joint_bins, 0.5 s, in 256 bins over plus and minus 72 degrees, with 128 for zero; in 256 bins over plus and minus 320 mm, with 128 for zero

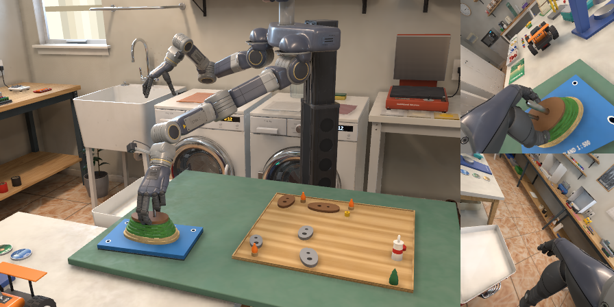R joints 39 75 -59 101 49 -97 43, 541 -174 278, 0 0 -100, 100 0 0, 96, tips 15 -12 123, 21 106 124, 4 106 125, -13 107 122, -28 104 102. L joints 16 72 68 30 -78 -50 25, 631 582 85, -1 1 -100, -47 -88 -1, 57, tips 15 -9 124, 24 -81 125, 7 -81 125, -10 -43 56, -22 -42 51. Torso joints 596. Base. Camera 640 1748 657, -19 -93 -33, -98 21 -3

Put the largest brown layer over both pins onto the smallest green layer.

128 128 128 128 128 128 128 255 128 128 128 128 128 128 128 128 128 128 128 128 128 128 128 127 128 128 129 128 127 127 168 128 137 129 129 123 128 128 123 129 128 128 128 128 128 128 128 128 128 128
